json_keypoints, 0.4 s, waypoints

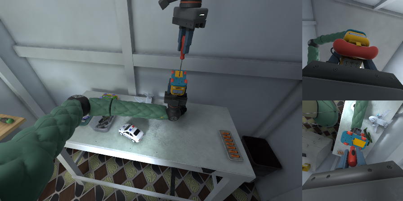R 627 -26 551, 1 0 -100, 83 56 1, 22. L 650 -27 397, 0 0 100, -1 100 0, 57. Base. Head 9 39. Camera 148 14 690, 76 13 -64, 16 -99 0
{"right": {"points": [625.8, -26.0, 671.0, 610.0, -37.7, 550.8, 644.4, -14.3, 551.2]}, "left": {"points": [650.9, -27.2, 277.2, 650.3, 11.4, 397.2, 650.6, -65.9, 397.2]}, "base": [0.0, 0.0, 0.000], "head": [0.164, 0.681]}

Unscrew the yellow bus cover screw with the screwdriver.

{"right": {"points": [626.4, -26.0, 671.0, 618.7, -30.8, 550.9, 636.1, -21.0, 551.1]}, "left": {"points": [650.6, -27.1, 277.7, 651.0, 6.3, 397.8, 651.0, -61.2, 397.6]}, "base": [0.5, -0.2, 0.000], "head": [0.171, 0.671]}
